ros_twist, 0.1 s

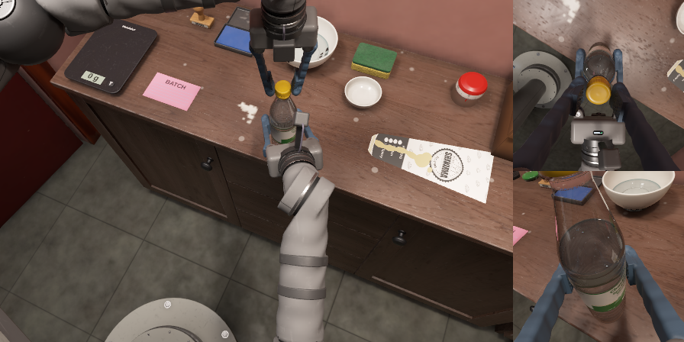R 667 -12 85, 60 65 -47, 74 -68 0, 54. L 661 -18 222, -1 1 -100, 62 -78 -1, 30. Camera 303 -296 830, 29 31 -90, 62 -78 -7

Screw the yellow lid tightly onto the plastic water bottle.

right_twist: {linear: {x: 0.002, y: 0.009, z: -0.001}, angular: {x: -0.02, y: -0.07, z: 0.00}}
right_gripper: {position: 0.088}
left_twist: {linear: {x: 0.000, y: 0.000, z: 0.000}, angular: {x: 0.00, y: 0.00, z: 0.00}}
left_gripper: {position: 0.054}
